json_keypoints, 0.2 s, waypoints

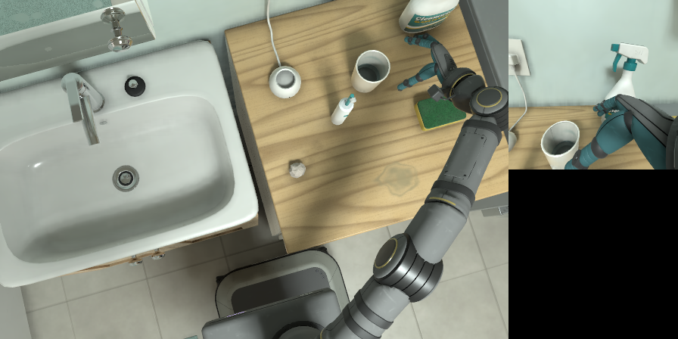R 572 -356 994, 29 57 -77, 89 -46 0, 81, tips 13 -10 103, 18 89 104, 3 90 105. Camera 308 26 2039, 13 -3 -99, -27 -96 -1
{"arm": {"points": [536.4, -424.3, 1086.3, 527.1, -333.0, 994.1, 616.2, -379.7, 993.7], "thumb": [12.6, -10.4, 103.3], "index": [17.8, 89.0, 104.3], "middle": [3.4, 89.7, 105.3]}}

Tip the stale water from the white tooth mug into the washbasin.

{"arm": {"points": [536.5, -423.6, 1085.3, 527.3, -332.2, 993.1, 616.4, -379.0, 992.7], "thumb": [12.6, -10.3, 103.3], "middle": [3.4, 89.6, 105.3]}}
